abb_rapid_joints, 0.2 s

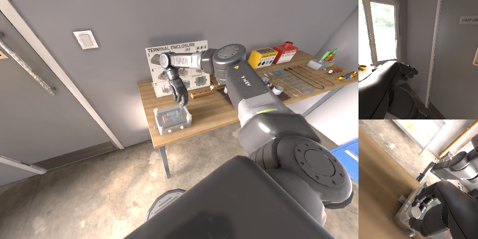R joints 95 33 -115 54 120 -109 -158, 476 -322 91, 0 0 -100, -100 6 0, 17, tips 16 31 125, 24 64 126, 6 61 125, -10 43 56, -22 42 51. L joints 77 121 -30 139 75 -72 102, 295 445 448, 74 -9 -66, -40 -86 -33, 96, tips 15 12 123, 21 -106 124, 4 -106 125, -13 -107 122, -28 -104 102. Torso joints 347. Base. Head -32 50. Camera 60 -40 553, 53 -34 -78, -54 -84 1
T_ROB_R: MoveAbsJ [95.2,33.0,-115.2,54.3,120.2,-108.8,-158.4], vmax, fine, tool0;
T_ROB_R: g_MoveTo 16.5;
T_ROB_R: Set_thumb [15.5,31.1,124.6];
T_ROB_R: Set_index [24.2,64.4,125.5];
T_ROB_R: Set_middle [5.8,60.8,125.1];
T_ROB_R: Set_ring [-9.9,43.1,55.9];
T_ROB_R: Set_little [-21.9,42.1,50.8];
T_ROB_L: MoveAbsJ [77.3,121.1,-30.2,139.2,75.3,-72.0,101.8], vmax, fine, tool0;
T_ROB_L: g_MoveTo 96.0;
T_ROB_L: Set_thumb [15.0,12.0,123.1];
T_ROB_L: Set_index [21.1,-105.6,124.2];
T_ROB_L: Set_middle [4.0,-106.2,125.3];
T_ROB_L: Set_ring [-12.6,-106.9,121.5];
T_ROB_L: Set_little [-28.2,-104.4,102.2];
Set_torso [346.8];
Set_base [0.0,0.0,0.0];
Set_head [-32.3,50.5];

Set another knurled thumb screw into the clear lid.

T_ROB_R: MoveAbsJ [94.5,36.1,-114.2,52.4,128.5,-104.8,-142.8], vmax, fine, tool0;
T_ROB_R: g_MoveTo 2.1;
T_ROB_R: Set_thumb [16.5,45.2,120.6];
T_ROB_R: Set_index [22.4,56.0,123.0];
T_ROB_R: Set_middle [5.6,55.2,122.7];
T_ROB_R: Set_ring [-10.1,42.9,55.8];
T_ROB_R: Set_little [-21.4,41.7,51.1];
T_ROB_L: MoveAbsJ [77.2,121.0,-29.9,139.1,75.5,-72.1,101.7], vmax, fine, tool0;
Set_torso [346.0];
Set_base [0.1,-0.2,0.0];
